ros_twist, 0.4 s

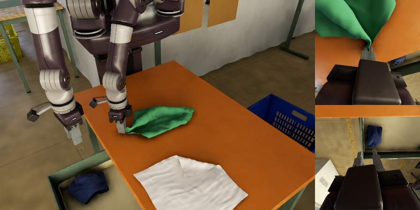R 362 -398 911, 1 0 -100, 99 17 1, 30. L 320 -219 816, 0 0 -100, 74 -67 0, 2. Base. Camera 992 -461 1481, -67 41 -62, 54 84 -3

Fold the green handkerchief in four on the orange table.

right_twist: {linear: {x: -0.011, y: 0.032, z: -0.006}, angular: {x: 0.00, y: 0.00, z: 0.07}}
right_gripper: {position: 0.030}
left_twist: {linear: {x: -0.003, y: 0.016, z: 0.073}, angular: {x: 0.00, y: 0.00, z: -0.13}}
left_gripper: {position: 0.003}
cmd_vel: {linear: {x: 0.000, y: 0.000}, angular: {z: 0.000}}
